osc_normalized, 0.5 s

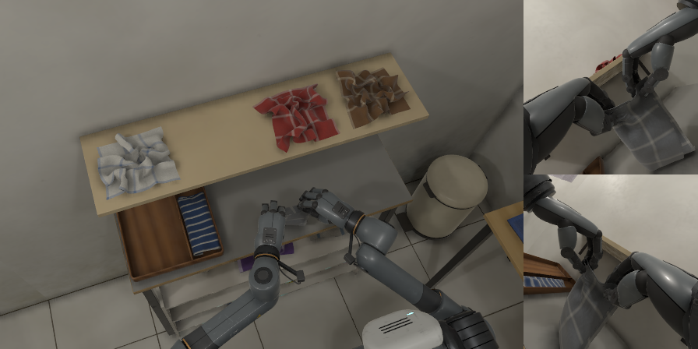R 535 -57 216, 57 39 -72, 60 40 70, 0, tips 17 41 122, 24 56 124, 6 56 124, -13 51 121. L 538 23 216, 62 -29 -72, -66 31 -69, 0, tips 18 -40 121, 24 -56 124, 6 -58 124, -13 -53 121. Base. Camera 18 291 1501, 44 -19 -88, -34 -94 3

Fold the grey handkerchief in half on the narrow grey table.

[0.020, 0.418, 0.273, 0.016, -0.023, 0.062, 1.00, 0.000, 0.000, 0.000, 0.000, 0.000, 0.000, 0.000, 0.000, 0.000, 0.000, 0.000, 0.000, 0.026, 0.424, 0.275, -0.023, -0.036, 0.056, 0.99, 0.000, 0.000, 0.000, 0.000, 0.000, 0.000, 0.000, 0.000, 0.000, 0.000, 0.000, 0.000, 0.000, 0.000, 0.000]
